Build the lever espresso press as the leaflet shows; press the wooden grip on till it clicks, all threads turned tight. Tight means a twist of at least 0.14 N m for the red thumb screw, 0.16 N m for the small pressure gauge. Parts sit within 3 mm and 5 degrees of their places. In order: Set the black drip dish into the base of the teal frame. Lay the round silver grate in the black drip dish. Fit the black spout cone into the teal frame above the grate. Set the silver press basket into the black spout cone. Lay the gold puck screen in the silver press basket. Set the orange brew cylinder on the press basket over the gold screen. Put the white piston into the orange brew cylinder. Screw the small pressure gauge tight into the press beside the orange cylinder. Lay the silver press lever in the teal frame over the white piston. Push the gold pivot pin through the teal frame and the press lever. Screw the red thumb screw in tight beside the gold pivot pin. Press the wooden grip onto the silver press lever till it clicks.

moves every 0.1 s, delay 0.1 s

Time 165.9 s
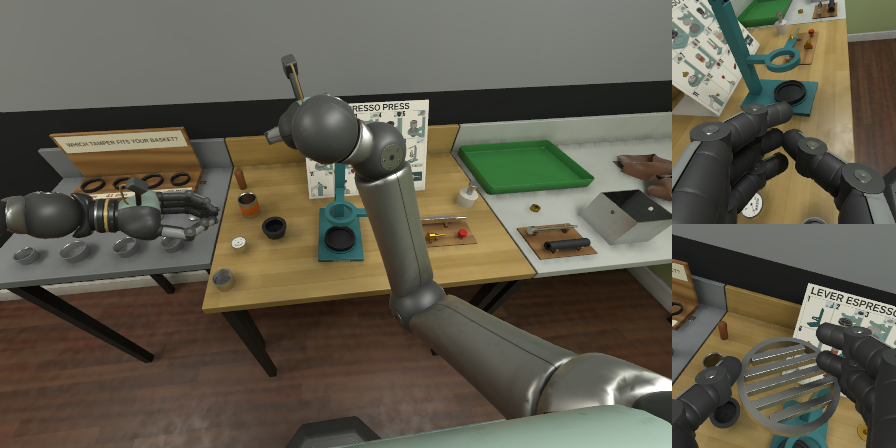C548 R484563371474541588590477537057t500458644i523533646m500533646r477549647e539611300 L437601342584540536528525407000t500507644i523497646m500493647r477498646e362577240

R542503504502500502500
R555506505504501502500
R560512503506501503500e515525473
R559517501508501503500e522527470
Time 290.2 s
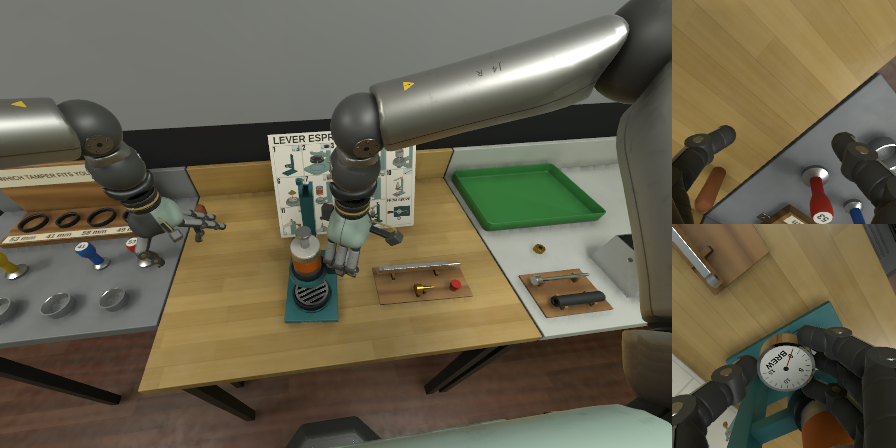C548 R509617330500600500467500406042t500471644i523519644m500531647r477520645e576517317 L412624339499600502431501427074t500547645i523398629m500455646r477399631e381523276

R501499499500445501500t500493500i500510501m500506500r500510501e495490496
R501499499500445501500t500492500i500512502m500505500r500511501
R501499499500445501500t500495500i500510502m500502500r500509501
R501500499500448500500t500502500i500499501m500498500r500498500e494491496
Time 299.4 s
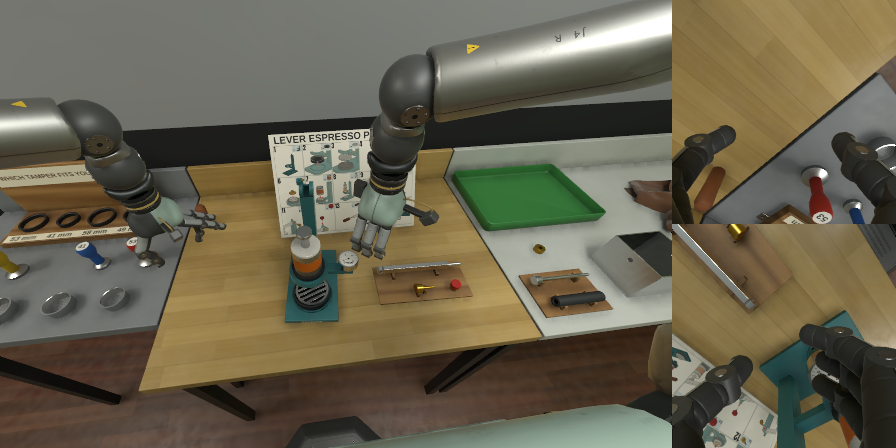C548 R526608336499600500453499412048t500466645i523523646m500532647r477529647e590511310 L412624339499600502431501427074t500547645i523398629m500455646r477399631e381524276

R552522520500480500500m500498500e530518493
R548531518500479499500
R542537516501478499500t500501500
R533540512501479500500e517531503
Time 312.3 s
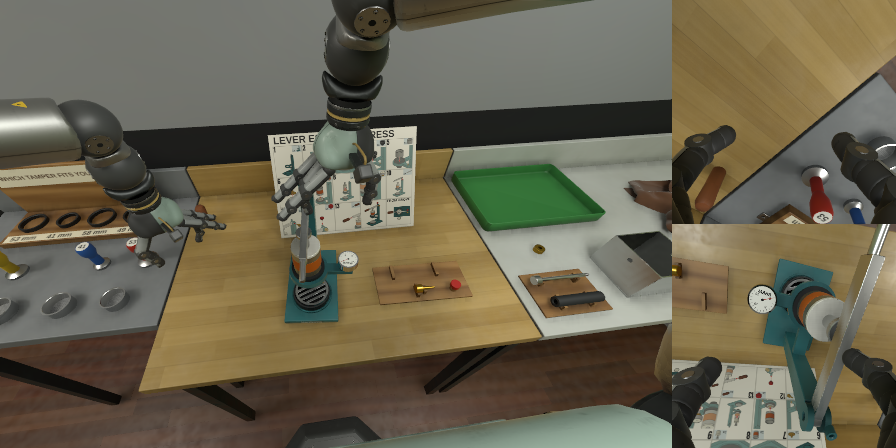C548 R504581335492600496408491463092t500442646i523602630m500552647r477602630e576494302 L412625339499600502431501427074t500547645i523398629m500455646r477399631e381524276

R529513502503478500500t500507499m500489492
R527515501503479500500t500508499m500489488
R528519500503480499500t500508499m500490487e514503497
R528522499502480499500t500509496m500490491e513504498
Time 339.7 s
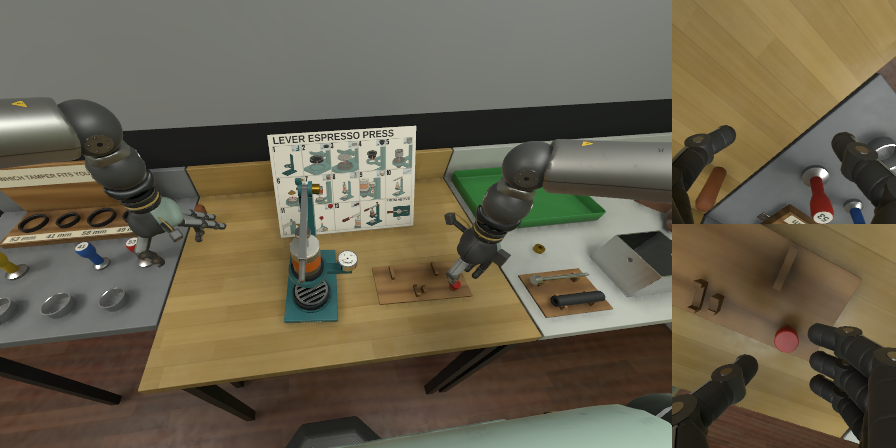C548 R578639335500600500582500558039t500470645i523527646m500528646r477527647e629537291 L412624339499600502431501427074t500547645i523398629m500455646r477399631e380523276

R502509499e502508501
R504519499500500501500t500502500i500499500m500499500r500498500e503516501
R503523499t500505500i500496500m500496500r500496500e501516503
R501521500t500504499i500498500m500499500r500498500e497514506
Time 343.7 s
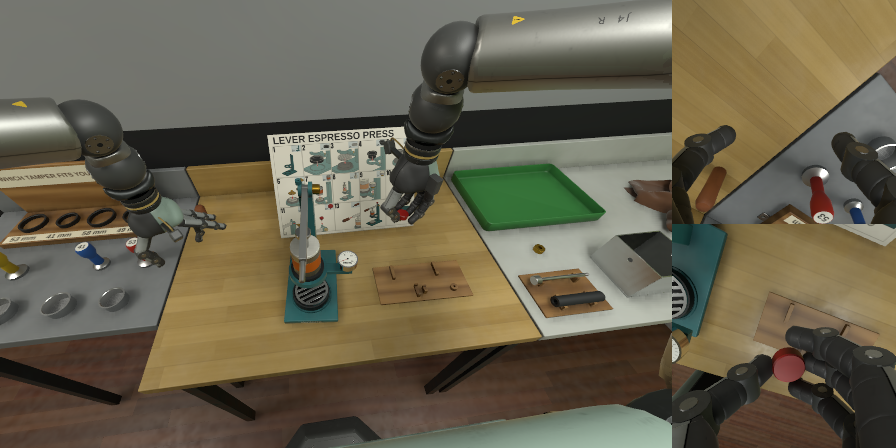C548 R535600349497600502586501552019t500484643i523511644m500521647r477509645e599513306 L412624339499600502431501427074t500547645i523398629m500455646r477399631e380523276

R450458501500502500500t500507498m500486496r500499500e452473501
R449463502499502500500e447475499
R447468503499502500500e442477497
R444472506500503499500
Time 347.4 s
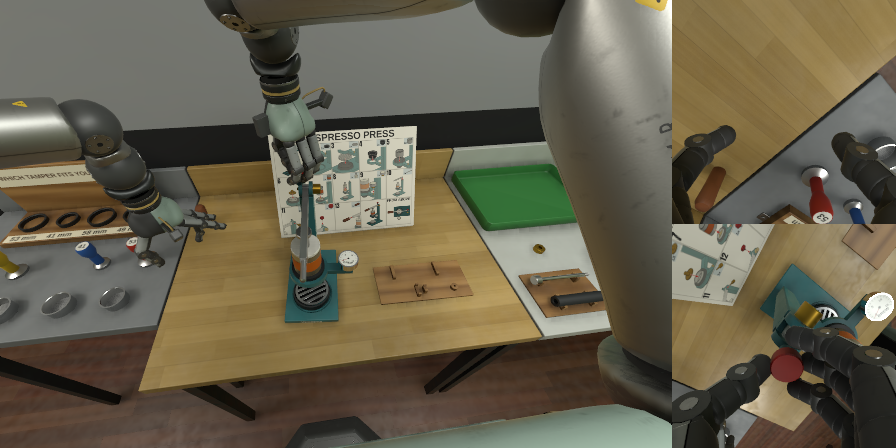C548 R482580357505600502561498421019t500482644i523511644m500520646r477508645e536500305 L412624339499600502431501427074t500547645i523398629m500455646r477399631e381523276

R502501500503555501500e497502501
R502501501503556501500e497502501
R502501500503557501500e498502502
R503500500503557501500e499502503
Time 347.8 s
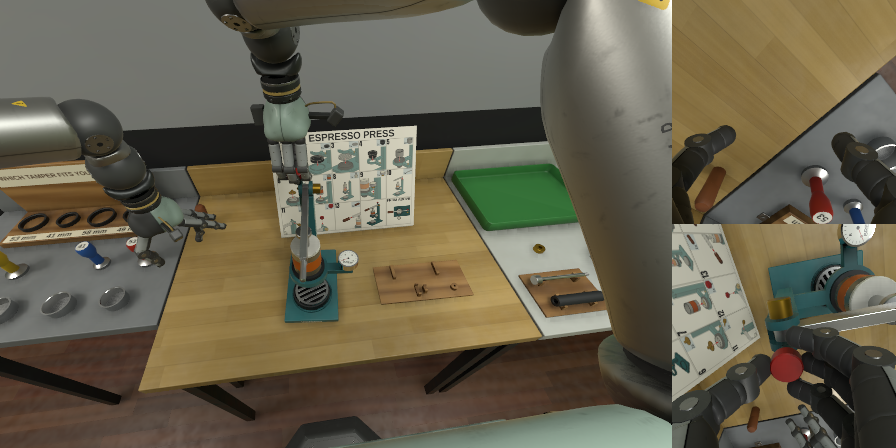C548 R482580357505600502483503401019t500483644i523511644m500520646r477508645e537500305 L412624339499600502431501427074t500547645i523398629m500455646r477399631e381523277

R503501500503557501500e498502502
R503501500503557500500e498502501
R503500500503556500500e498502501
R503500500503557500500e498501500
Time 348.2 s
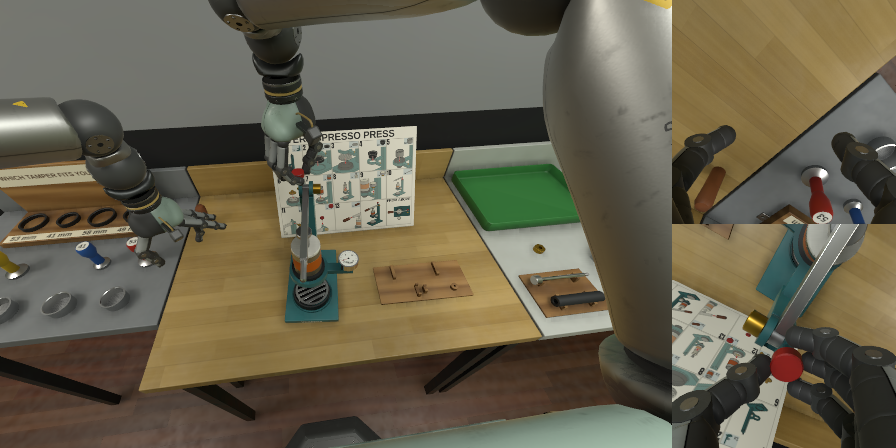C548 R483580357505600502416505446019t500482644i523511644m500520646r477508645e537500305 L412624339499600502431501427074t500547645i523398629m500455646r477399631e381524277

R503500499503553501500e499501501
R503500500502534500500
R503501500501512500500
hold
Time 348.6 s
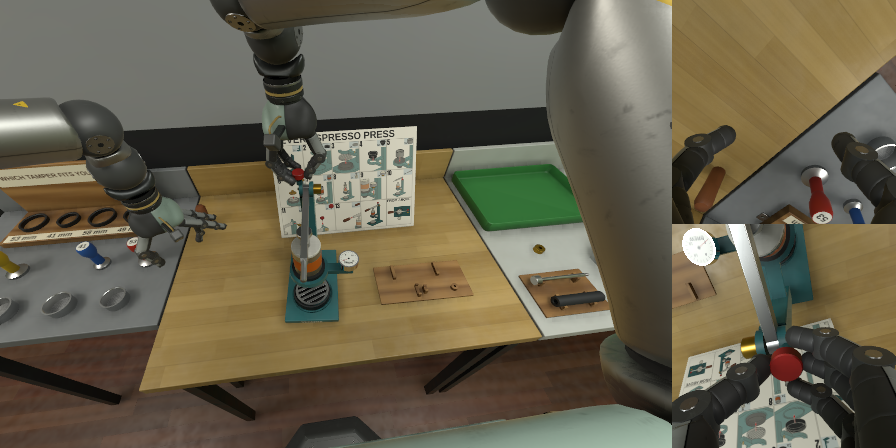C548 R483580357504600502401504513020t500482644i523511644m500520646r477508645e538500305 L412625339499600502431501427074t500547645i523398629m500455646r477399631e381524277

hold
R502500499499500501500t500507498i500499500m500490497
R501499499499496502500t500502499i500499500m500496499
R501499499499479502500t500499500i500501500m500501500
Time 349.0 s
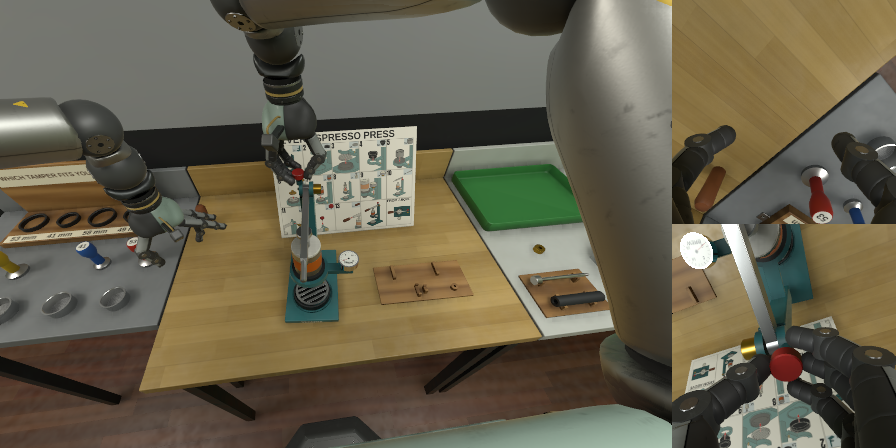C548 R483580357504600502401503514020t500482645i523510644m500520646r477508645e539500306 L413625339499600502431501427074t500547645i523398629m500455646r477399631e381524277

R501499498499460501500r500501500
R501499498499451500500i500502500m500501500r500502500e494490490
R501499498499449500500t500499500i500502500m500501500
R501499498499449500500t500497500i500504500m500503500r500504500
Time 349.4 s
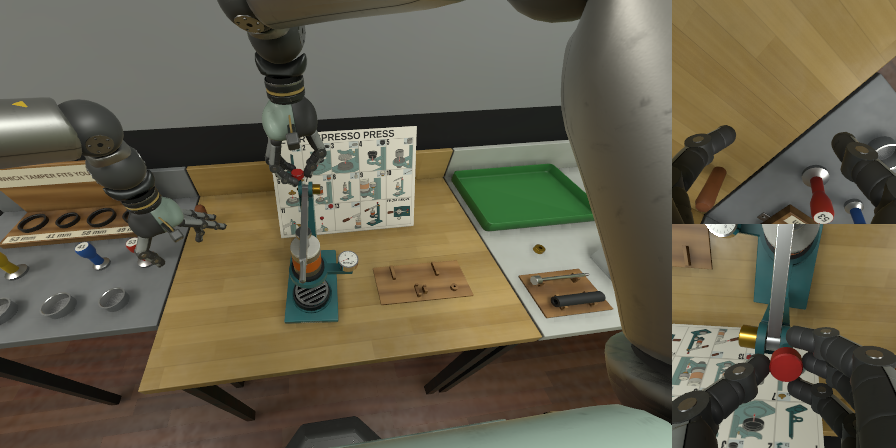C548 R483581356502600501406502465023t500481645i523511644m500521647r477509645e539497303 L412625339499600502431501427074t500547645i523398629m500455646r477399631e381523276

R501500498499448500500t500493500i500509501m500506500r500509501
R502499499499450501500t500492500i500510502m500504500r500512502e496497495
R502499499499450501500t500495500m500502500e499501500
R502499499499449500500t500499500i500505501m500499500r500507501e498503502
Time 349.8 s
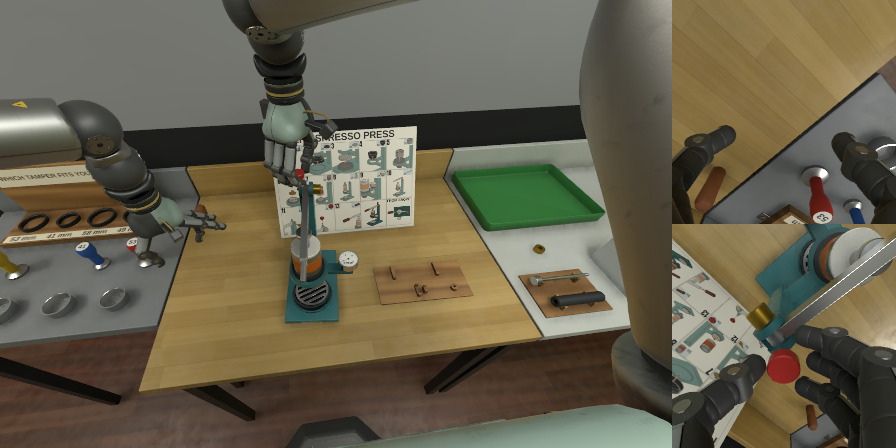C548 R483580356502600501456502410033t500475645i523518645m500526647r477517645e538494299 L412625339499600502431501427074t500547645i523398629m500455646r477399631e381524276

R501499499499449500500m500498500e497503502
R501500499499449500500e498503501
R501500498499449500500i500501500e498503501
R502499498499449500500e498502501
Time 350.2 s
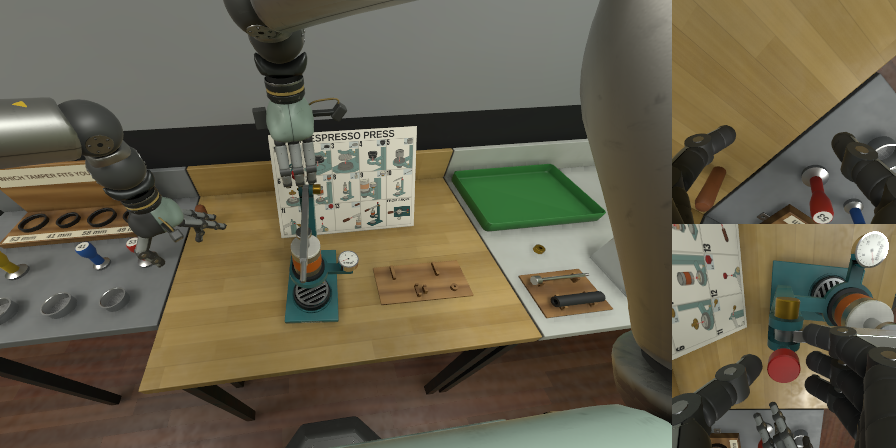C548 R483580356502600501530500405033t500474645i523523646m500525647r477523647e538494299 L412625339499600502431501427074t500547645i523398629m500455646r477399631e381523276

R502499499499448501500e498501500
R502499499499449501500e498501499
R501499499500450500500e497501500
R501499499500449500500e497502502
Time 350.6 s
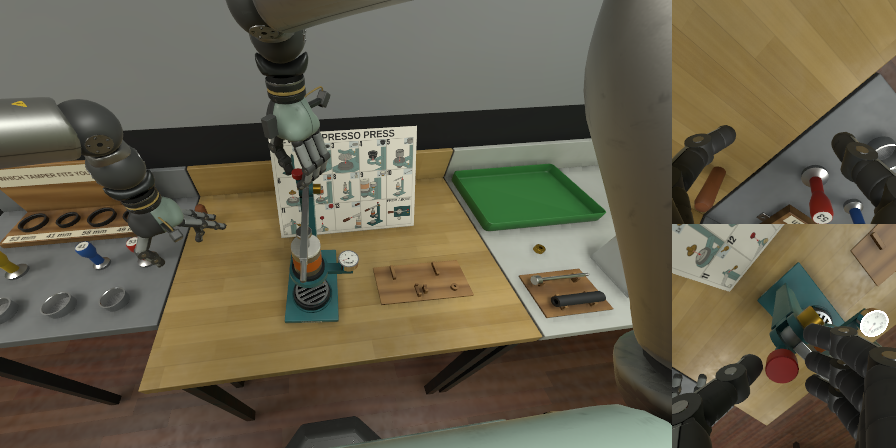C548 R483580356502600500587499451032t500474645i523524646m500524647r477524647e538493299 L412624339499600502431501427074t500547645i523398629m500455646r477399631e381523276

R501499499499448500500e497503502
R501500499499449500500e498503501
R501500498499450500500e497501500
R502499498499448500500e497500499
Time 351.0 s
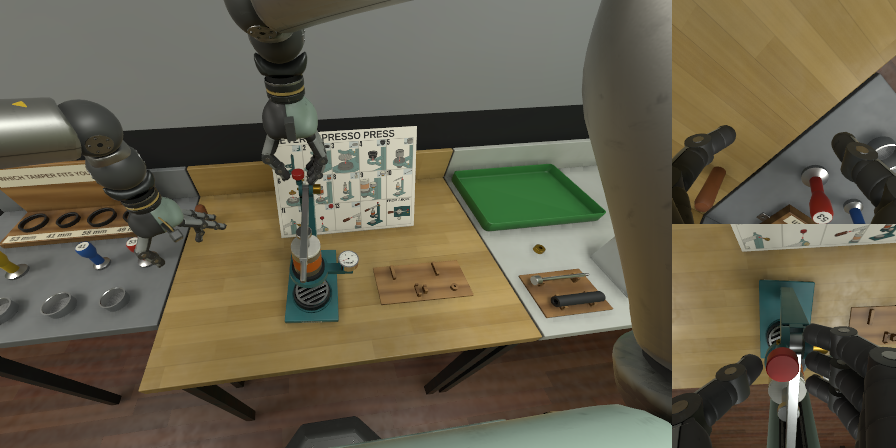C548 R483580356502600501597498524032t500474645i523524646m500524647r477524647e538493299 L412625339499600502431501427074t500547645i523398629m500455646r477399631e381523276

R502499499499453500500t500502500i500499500m500498500r500498500
R502499499499471500500t500505500i500495500m500495500r500495500
Rt500505500
R501500498500499501500t500505500m500495500r500495500
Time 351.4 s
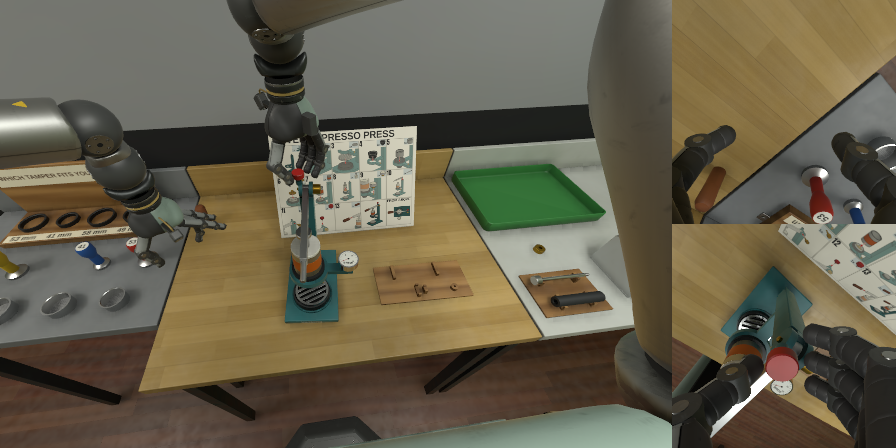C548 R483580356502600501564498577029t500476645i523522646m500523647r477522647e537492297 L412625339499600502431501427074t500547645i523398629m500455646r477399631e381523276

R501500499t500505500i500495500m500495500r500495500
R502499499t500501500i500501500m500499500r500499500
Rt500506498i500498499m500497499r500498499
Rt500512495i500496498m500495498r500496498
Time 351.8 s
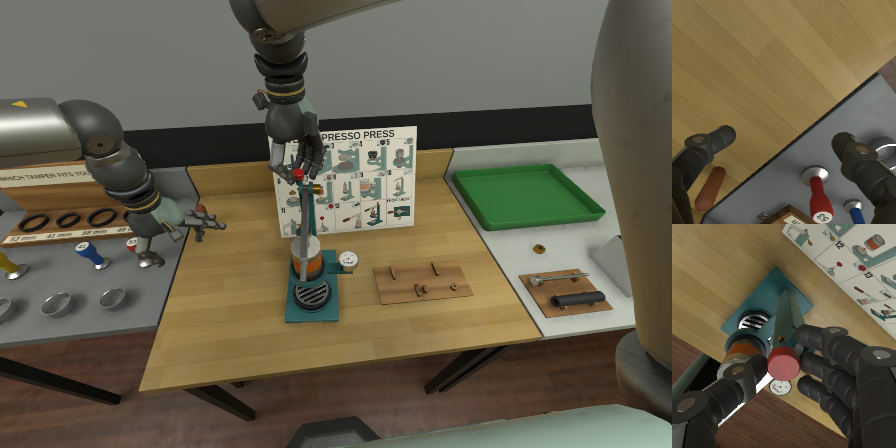C548 R483580356501600501563499578022t500479645i523518646m500519647r477517647e538492297 L412625339499600502431501427074t500547645i523398629m500455646r477399631e381523276

Rt500516493i500493497m500492497r500494497
R502499499501511500500i500494498r500495498
R502499500501532500500t500514495i500496499m500490497r500496499
R503499501501546500500m500489497
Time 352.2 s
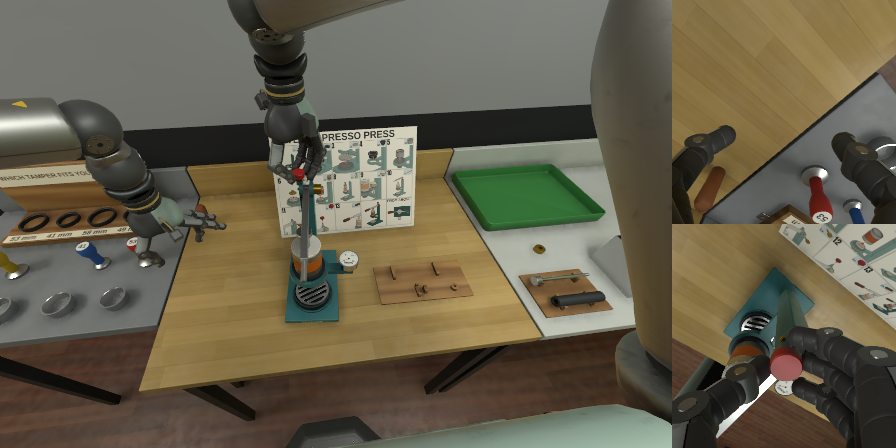C548 R483581356502600501572498569020t500482644i523512644m500520647r477512644e538492298 L412625339499600502431501427074t500547645i523398629m500455646r477399631e381524276

R503499501501550500500
R503499500501552500500i500499500r500499500
R503499500501553500500i500499500m500488496r500499500
R504499500501552500500
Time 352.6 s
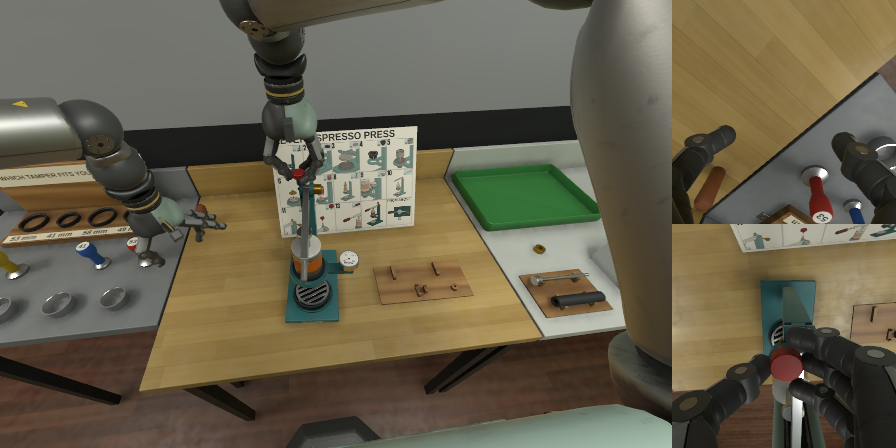C548 R483581356502600501600498502019t500482644i523510644m500520647r477510644e539496302 L413625339499600502431501427074t500547645i523398629m500455646r477399631e381523276

R504499499501552500500i500499500r500499500
R504499499501552500500t500514495e498508506
R504499499501552500500e496503501
R504499498501551500500e496501500
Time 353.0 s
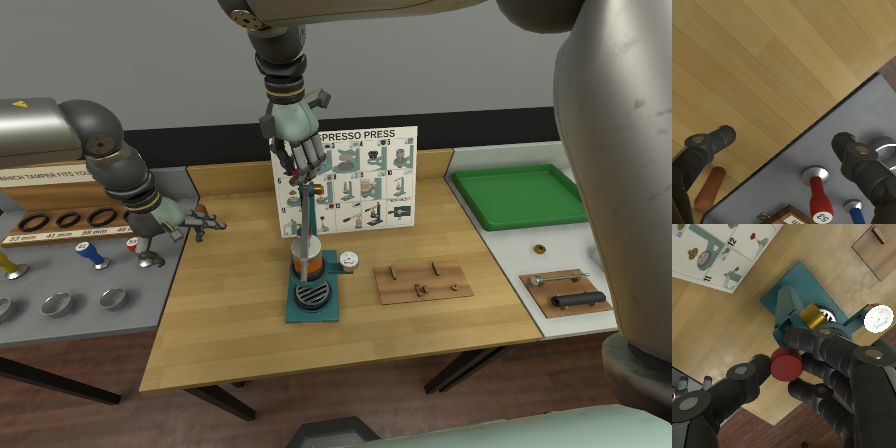C548 R483580356501600501574500433019t500482644i523510644m500520647r477509644e541500305 L413625339499600502431501427074t500547645i523398629m500455646r477399631e381523276

R504499498501552500500e496502501
R504499498501553500500e496503502
R503499497501552500500e496502501
R503499497501552500500e496501500
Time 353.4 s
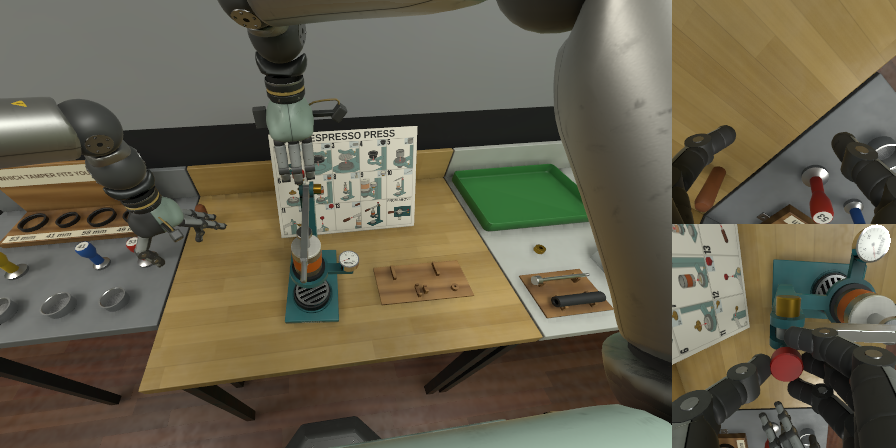C548 R483580356501600501508501400019t500483644i523509644m500520647r477509644e541500305 L413624339499600502431501427074t500547645i523398629m500455646r477399631e381523276

R503499497501552500500t500513495e495502500
R503499497501552500500t500512495e496503501
R502499497501553500500e496502501
R502499497501551500500e496501500
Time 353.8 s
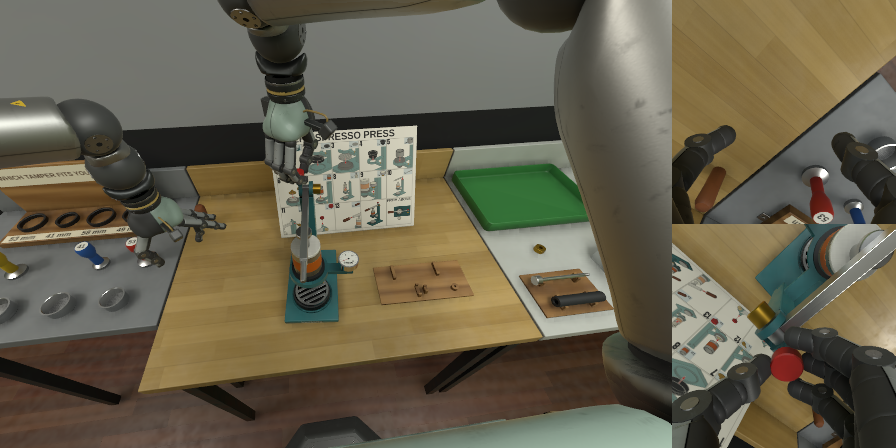C548 R483580356502600501436502423019t500483644i523509644m500520647r477509644e540500305 L412624339499600502431501427074t500547645i523398629m500455646r477399631e381523276

R502499497501552500500e496502500
R501499497501551500500e496503501
R501499497501552500500e496502501
R500498498500540501500t500506498m500493498
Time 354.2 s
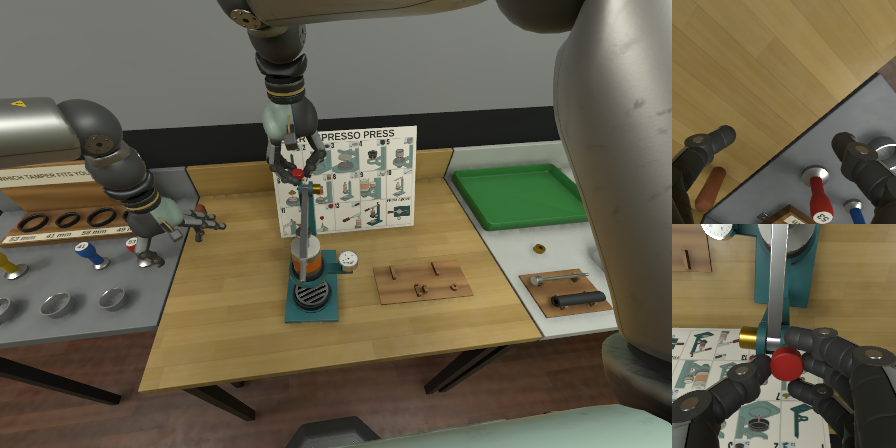C548 R483580356502600501401502489019t500483644i523509644m500520647r477509644e540500305 L412624339499600502431501427074t500547645i523398629m500455646r477399631e381523276

R500498498500518501500t500501500m500500501
R500498499500493501500t500499500i500501500m500501500r500501500
R500498499500468500500m500501500
R501499498500454500500t500500499i500502500m500501499r500502500e494491490
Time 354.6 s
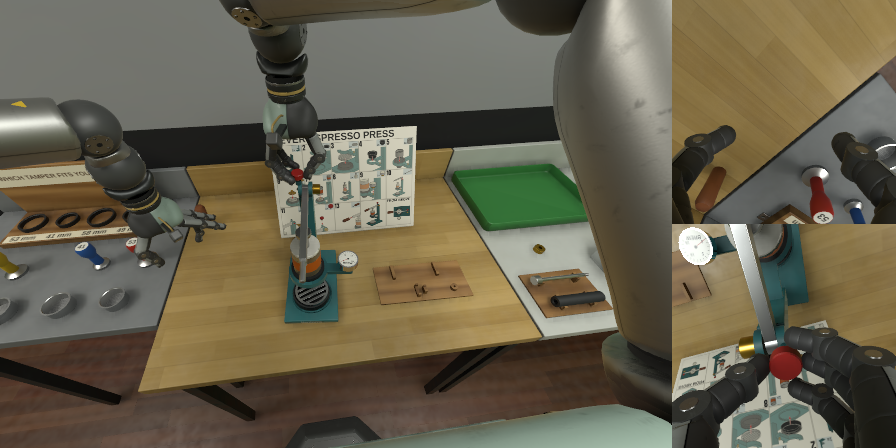C548 R483580356501600501400501502023t500481645i523510644m500521647r477509644e541500306 L412625339499600502431501427074t500547645i523398629m500455646r477399631e381523276

R501499498500449500500t500500499i500502500m500502500r500502500
R502499498500449500500t500496499i500506500m500505500r500506500
R502499499499449500500t500494500i500510502r500510502
R501499500499449500500t500494500i500510502m500503500r500511502
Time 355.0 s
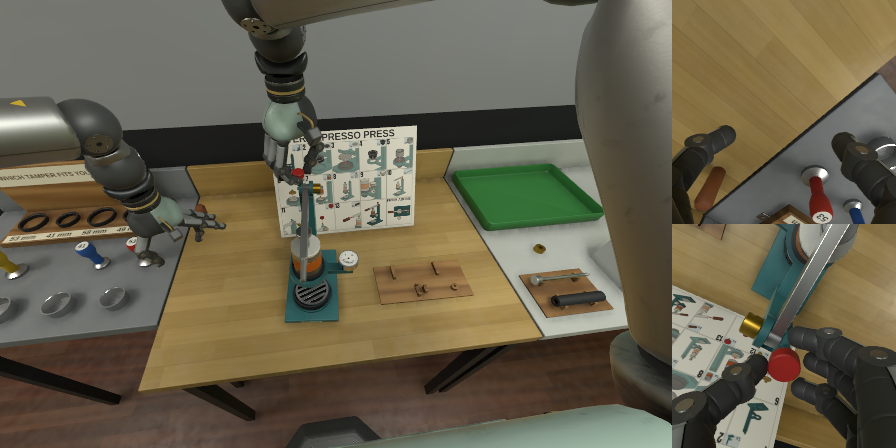C548 R483580356501600501426502433028t500478645i523513644m500524647r477513644e540495302 L412624339499600502431501427074t500547645i523398629m500455646r477399631e381523276

R501500499499450500500t500497500i500508502m500500499e496498497
R502499498500449501500r500505501e499499500
R502499499500449501500i500503501m500499500r500503501e500501501
R502499499500450500500e497502501
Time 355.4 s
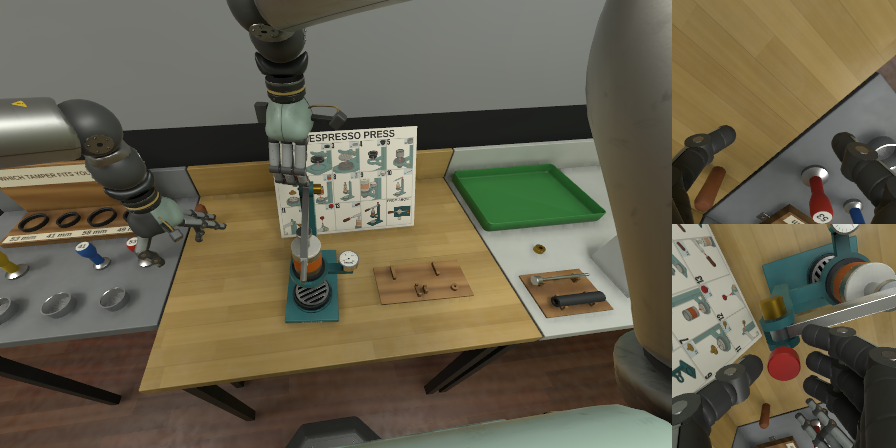C548 R483580356501600501493501400033t500474645i523522646m500525646r477522646e539493299 L412624339499600502431501427074t500547645i523398629m500455646r477399631e381523276

R501499498499450500500e496503502
R501500498499449500500m500499500e497502501
R501500499500448500500e497502501
R502499499500449500500e497501500
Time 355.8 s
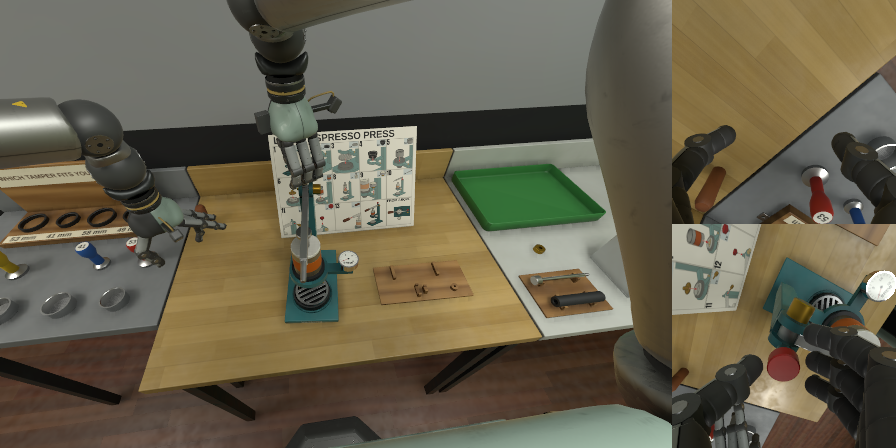C548 R483580356501600501563500422032t500474645i523524646m500524647r477523646e539493299 L412625339499600502431501427074t500547645i523398629m500455646r477399631e381523276

R502499498500449500500e497502500
R501499498500450500500e498502501
R501499499499448500500e497503502
R501499499499449500500e497503502
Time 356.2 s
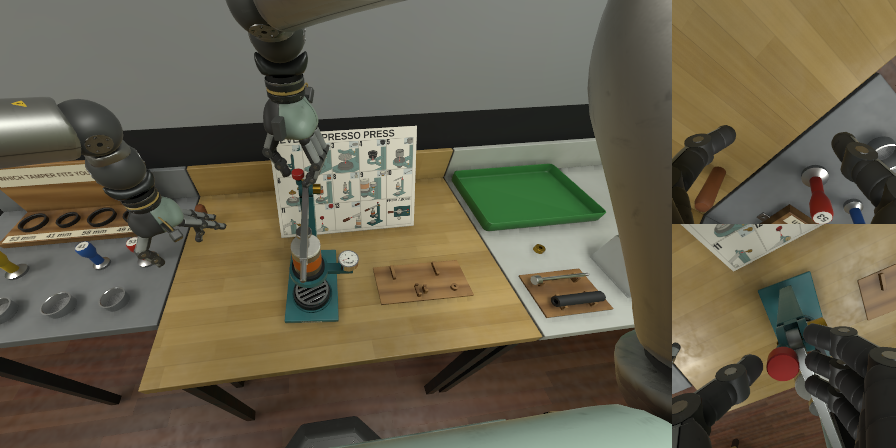C548 R483580356501600501599499487032t500474645i523524646m500524647r477523646e539493299 L412624339499600502431501427074t500547645i523398629m500455646r477399631e381524276

R502500499499449500500e498502501
R502499499500449501500e498501501
R502499499500449501500e498501500
R502499498500461500500t500503500i500497500m500497500r500497500
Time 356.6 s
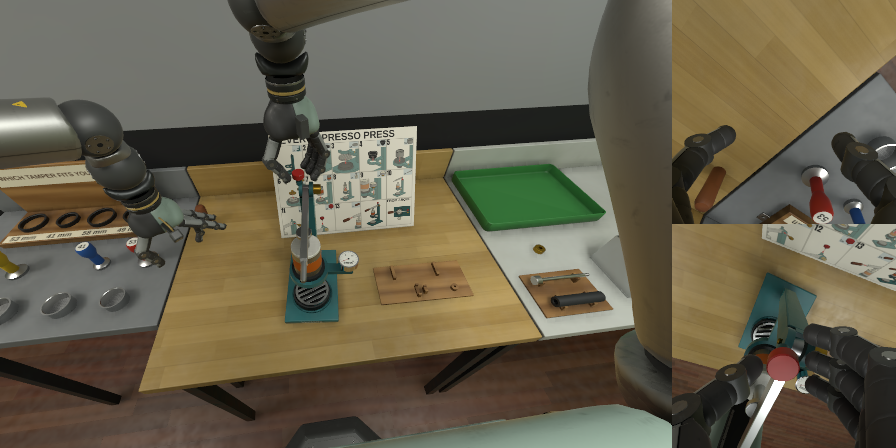C548 R483580356501600501581499559032t500474645i523524646m500524647r477523646e539493299 L412625339499600502431501427074t500547645i523398629m500455646r477399631e381523276

Rt500504500i500496500m500495500r500495500
R501499499500496500500t500504500i500496500
Rt500504500i500496500m500495500r500495500
Rt500504500i500496500m500495500r500495500
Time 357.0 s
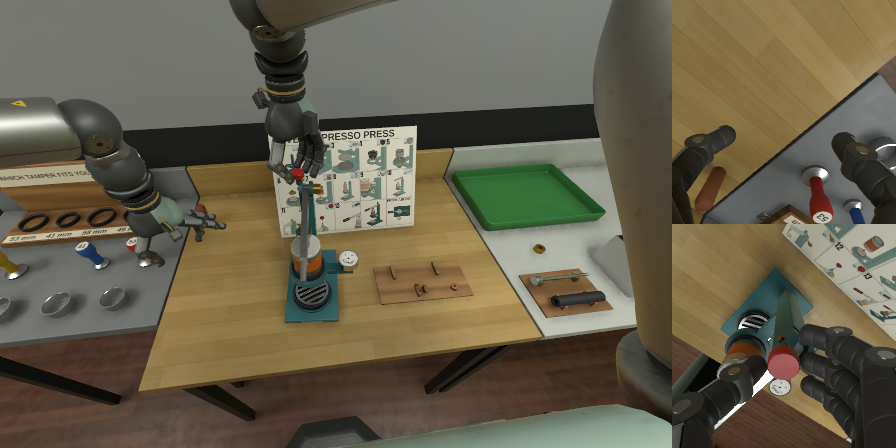C548 R483580356501600501563498578024t500478645i523520646m500520647r477519646e538492298 L412624339499600502431501427074t500547645i523398629m500455646r477399631e381523276

Rt500504500i500496500
Rt500503499i500500499m500499499r500500499
R502499499500512500500t500508497i500498499m500496498r500498499
R502499499500532500500t500514494i500495498m500492497r500495498
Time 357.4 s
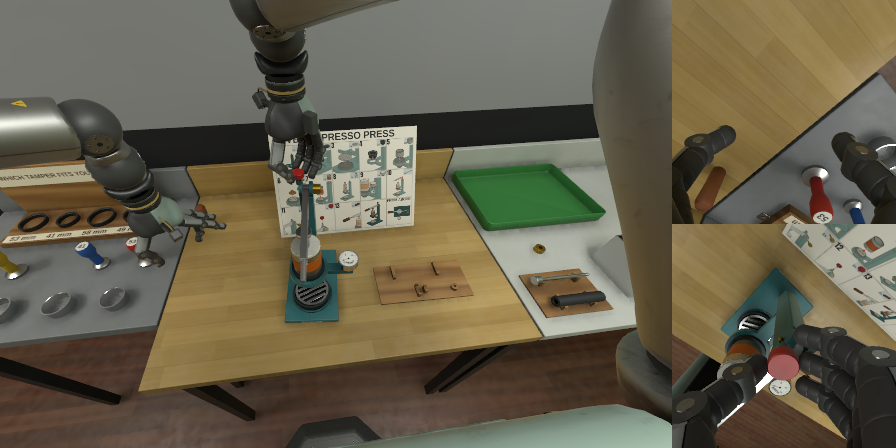C548 R483580356501600501564499577022t500479645i523517646m500519647r477516646e538492298 L412624339499600502431501427074t500547645i523398629m500455646r477399631e381523276

R502499499501546500500t500514494
R502499499501551500500t500514494i500495498m500490497r500495498
R502499500501550500500t500513495
R502499500501551500500i500498500m500489497
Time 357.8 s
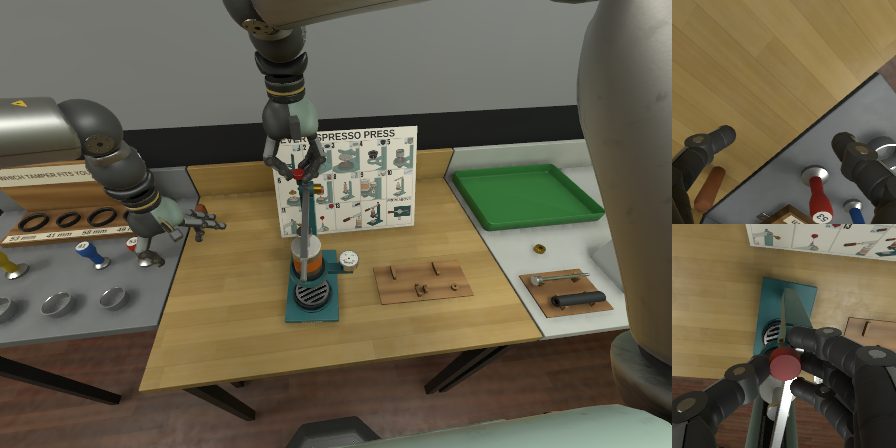C548 R483580356501600501598499520019t500482644i523512644m500519647r477510644e540495301 L413624339499600502431501427074t500547645i523398629m500455646r477399631e381523276

R503498499501551500500r500499500
R503499499500551500500
R503499499500551501500i500499500m500488496r500499500e499508507
R503499499501550500500t500513495e498502501
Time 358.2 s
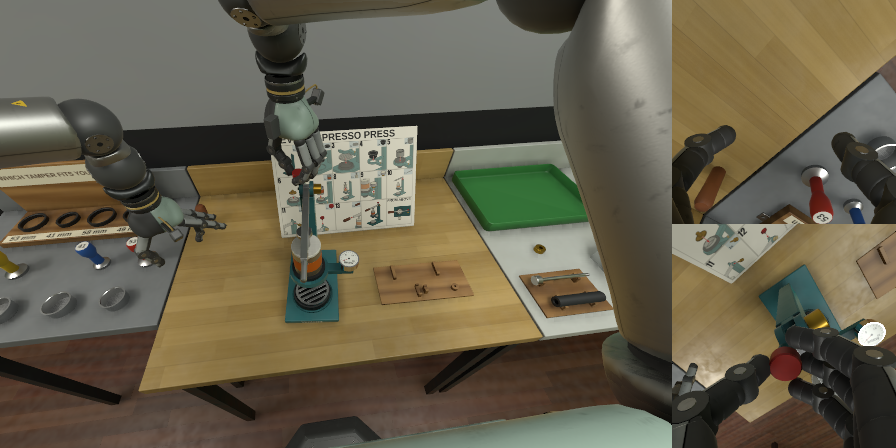C548 R483580356501600501585499447019t500482644i523510644m500519647r477509644e541500305 L413624339499600502431501427074t500547645i523398629m500455646r477399631e381523276

R503499498501551500500r500499500e496500499
R502499498501552500500i500499500e496501500
R502499498501551500500e497502501
R502499498501551500500e497502501
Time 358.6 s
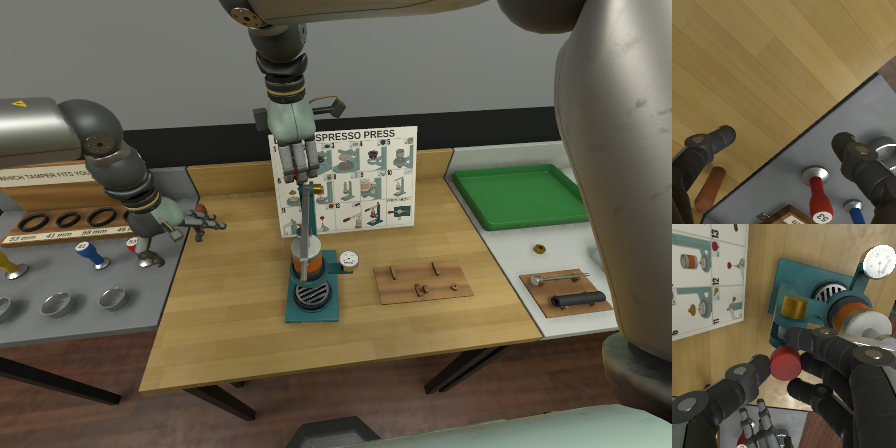C548 R483580356501600501525501403019t500482644i523510644m500519647r477508644e541500306 L413625339499600502431501427074t500547645i523398629m500455646r477399631e381523276

R502499498500551501500e497501500
R502498498500550501500e497502500
R502498498501550500500e496503501
R501499498501550500500e496502500
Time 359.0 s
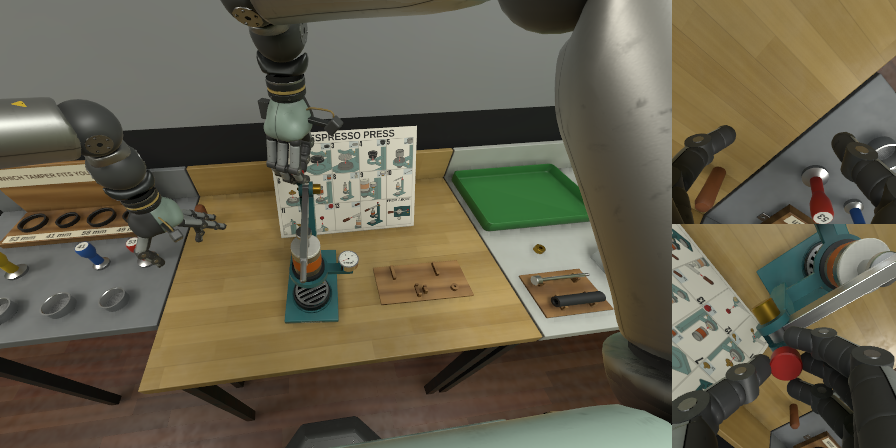C548 R483580356501600501451501413019t500482644i523509644m500520647r477508644e541500306 L412624339499600502431501427074t500547645i523398629m500455646r477399631e381523276

R501499498501550500500m500486496r500499500e496500499
R501498498501551500500e496501500
R501499498501551500500e496503502
R501499498500552500500e496502501
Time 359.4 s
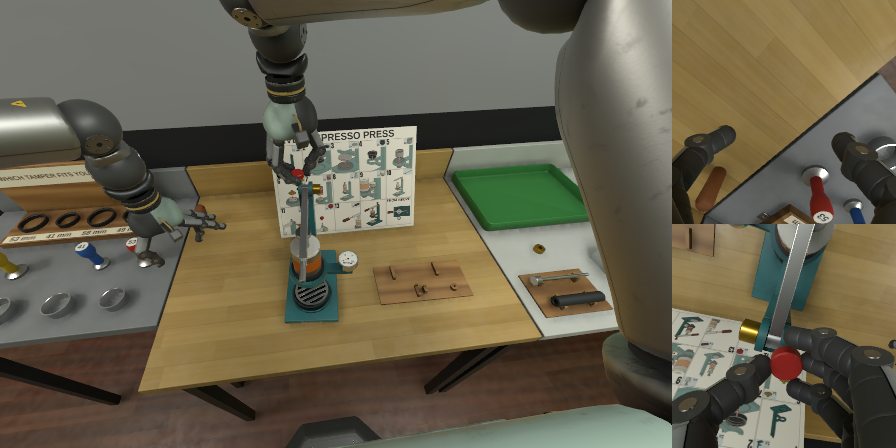C548 R483580356501600501405501470019t500482644i523509644m500520647r477508644e541500306 L412624339499600502431501427074t500547645i523398629m500455646r477399631e381523276

R501498499500539500500t500507498m500493498
R500498499500519500500t500501500m500500501
R501498499500493501500t500499500i500501500m500501500r500501500
R501499499500468501500m500501500r500502500
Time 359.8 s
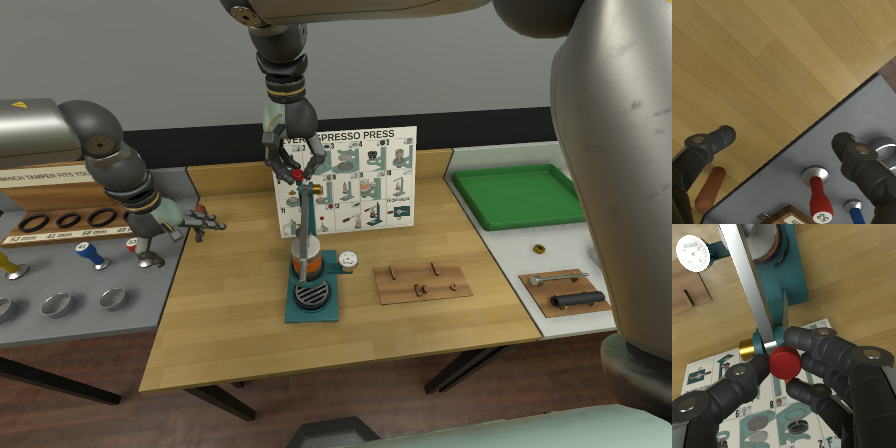C548 R483580356501600500401501513022t500481645i523509644m500520647r477507644e541501306 L412625339499600502431501427074t500547645i523398629m500455646r477399631e381524276

R501499499500454500500t500500499i500502500m500501499
R501499498500450500500t500500499i500502500m500502499r500502500e493490489
R501499498500448500500t500496500i500506501m500505500r500506501
R502499498500449500500t500494500i500510502m500504500r500512502
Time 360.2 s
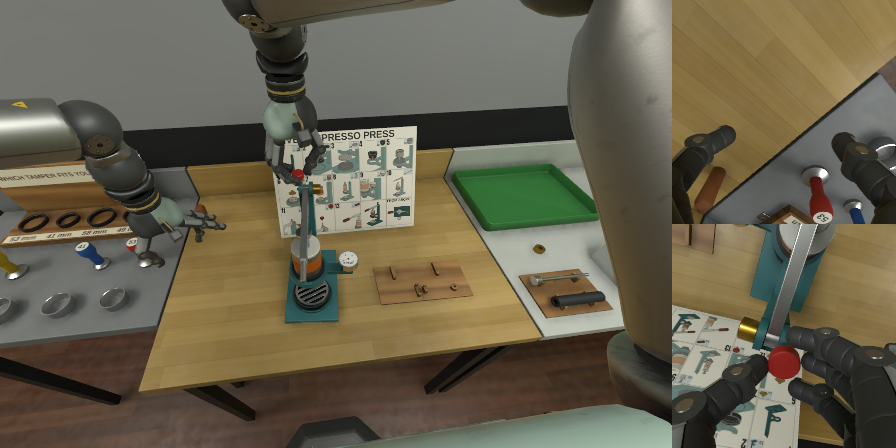C548 R483580356500600501414501448024t500479644i523511644m500521647r477510644e540497303 L412625339499600502431501427074t500547645i523398629m500455646r477399631e381523276

R502499499500450501500t500493500i500511502m500502500r500512502
R502500499500449501500t500496500r500509502
R502500499500449500500t500499500i500505501r500505501e496500498
R502499499500449500500r500503501e497503502
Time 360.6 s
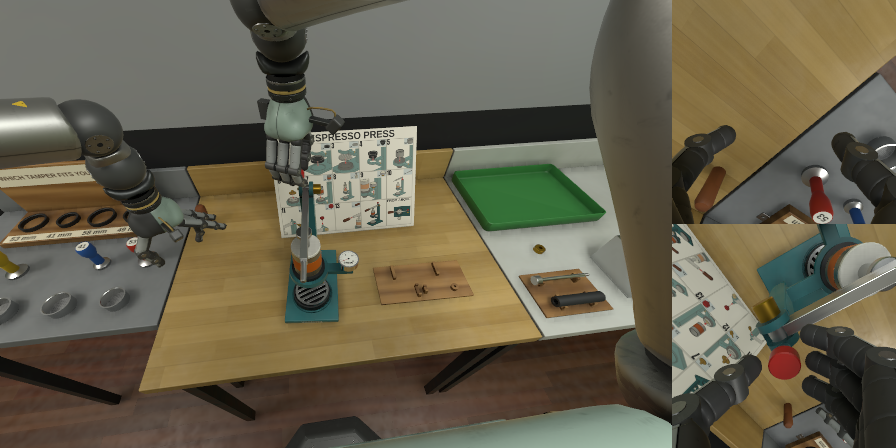C548 R483580356500600501474501403033t500473644i523522646m500524647r477522646e539493299 L412624339499600502431501427074t500547645i523398629m500455646r477399631e381523276

R501499499500450500500e498504503
R501499499500449500500i500501500
R501500498500448500500e497502501
R502499498500449500500e499503502
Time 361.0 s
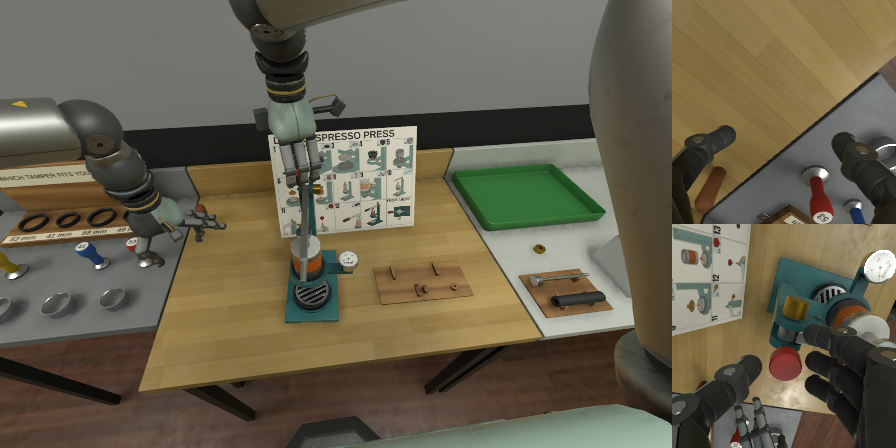C548 R483580356501600501547500412033t500474644i523523647m500524647r477523647e539493299 L412625339499600502431501427074t500547645i523398629m500455646r477399631e381523276

R502499499500449501500e499503502
R502499499499449500500e497502501
R502499499500449500500e497502501
R501500499500449500500e498503502
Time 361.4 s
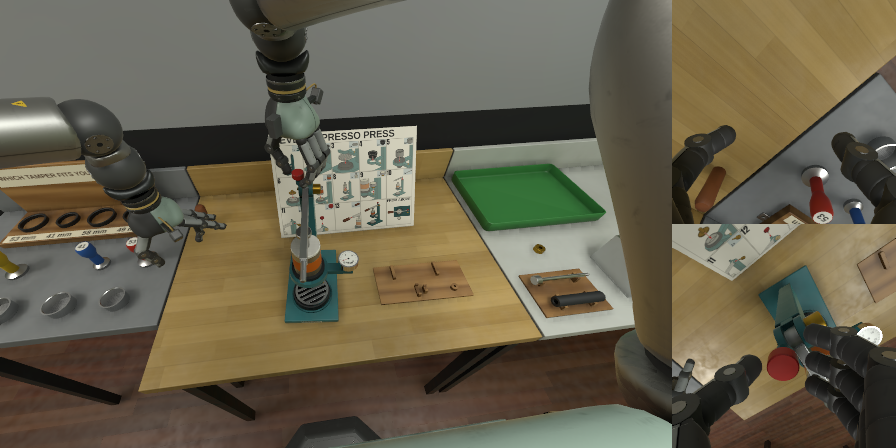C548 R483580356501600500595500468033t500474644i523524647m500524647r477523647e539493299 L412624339499600502431501427074t500547645i523398629m500455646r477399631e381524276

R501500498500449500500e498502501
R501499498500449500500e497502501
R502499499500449500500e497502500
R502499499499449501500e497502500
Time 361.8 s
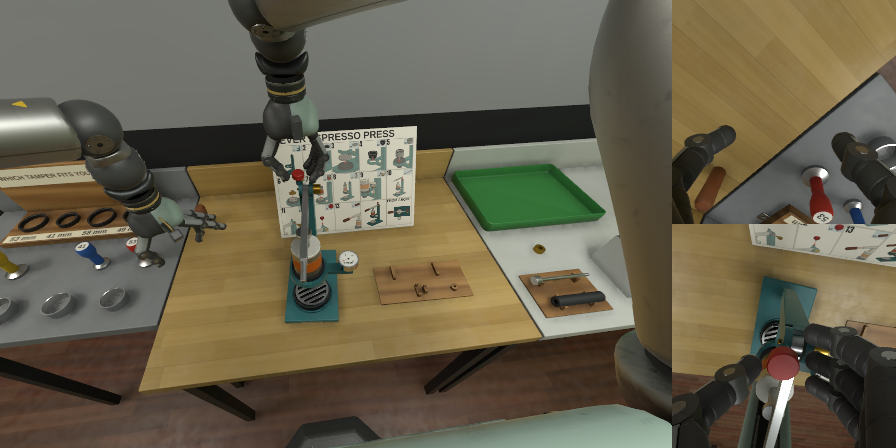C548 R483580356501600501590499543033t500474644i523524647m500524647r477523647e539493299 L412625339499600502431501427074t500547645i523398629m500455646r477399631e381523276

R501499499499461500500t500503500i500497500m500496500r500496500
R501499499500481500500t500506500i500495500m500495500r500495500
Rt500509500m500495500r500495500
Rt500504500i500495500m500495500r500495500
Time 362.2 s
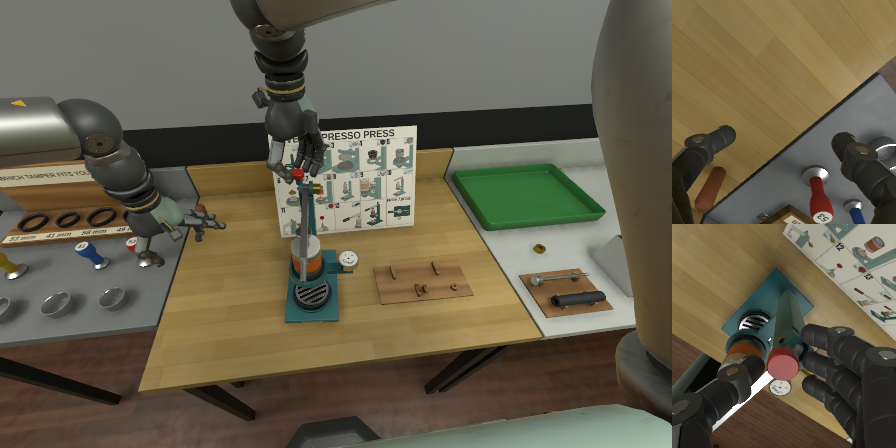C548 R483580356501600501562499578026t500477644i523521647m500521647r477520647e538492298 L412624339499600502431501427074t500547645i523398629m500455646r477399631e381523276

Rt500504500i500495500m500495500r500496500
Rt500502499i500499499m500498499r500499499
Rt500509497i500497498m500496498r500497498
R502500499500512500500t500515494i500495497m500493497r500494497
R502499499501532500500t500515494i500495498
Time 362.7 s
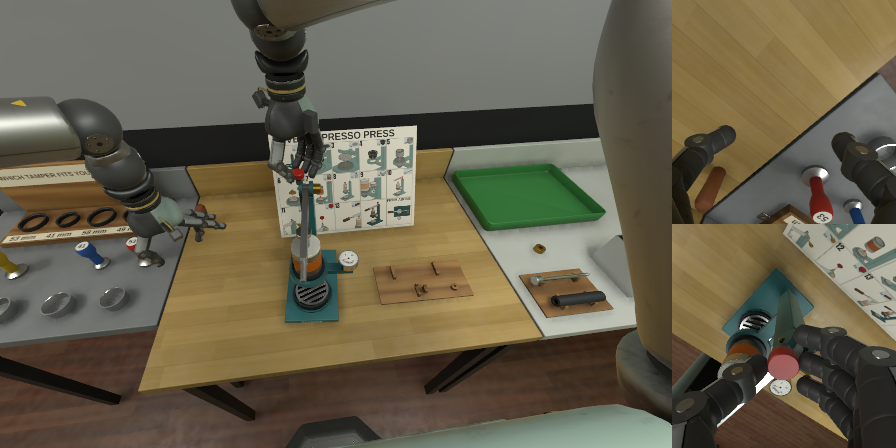C548 R483580356501600501563499578021t500479645i523516646m500519647r477516646e538492298 L412624339499600502431501427074t500547645i523398629m500455646r477399631e381523276

R502499499501546500500i500495499m500491497r500495499
R503499500500550500500m500490497
R503499500500552500500m500489497
R503499500501552500500t500513495r500499500
